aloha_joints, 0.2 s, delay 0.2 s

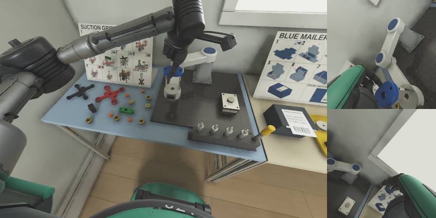R joints 117 45 -53 94 78 -114 42, 478 -213 498, 0 -1 -100, 100 0 0, 96, tips 15 -12 123, 21 106 124, 4 106 125, -13 107 122, -28 104 102. L joints 91 28 -74 108 47 -106 62, 516 61 219, 1 27 -96, -100 2 0, 26, tips 15 -18 124, 15 -73 125, 6 -45 63, -10 -43 56, -22 -42 51. Torso joints 230. Base. Head 11 45. Camera 139 16 481, 59 14 -80, 19 -98 -3
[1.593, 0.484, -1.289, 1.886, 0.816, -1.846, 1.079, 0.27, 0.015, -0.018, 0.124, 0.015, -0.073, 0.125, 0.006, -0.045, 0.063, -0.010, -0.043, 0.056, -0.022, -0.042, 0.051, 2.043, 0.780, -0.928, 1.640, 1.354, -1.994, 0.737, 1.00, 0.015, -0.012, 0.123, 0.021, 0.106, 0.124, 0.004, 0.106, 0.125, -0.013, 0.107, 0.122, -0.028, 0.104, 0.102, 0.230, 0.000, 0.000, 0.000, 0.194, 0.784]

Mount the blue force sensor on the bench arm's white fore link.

[1.570, 0.489, -1.291, 1.883, 0.805, -1.827, 1.094, 0.12, 0.017, -0.035, 0.121, 0.017, -0.057, 0.121, 0.006, -0.045, 0.063, -0.010, -0.043, 0.056, -0.021, -0.042, 0.051, 2.042, 0.781, -0.928, 1.641, 1.354, -1.994, 0.737, 1.00, 0.015, -0.012, 0.123, 0.021, 0.106, 0.124, 0.004, 0.106, 0.125, -0.013, 0.107, 0.122, -0.028, 0.104, 0.102, 0.230, 0.000, 0.000, 0.000, 0.194, 0.784]
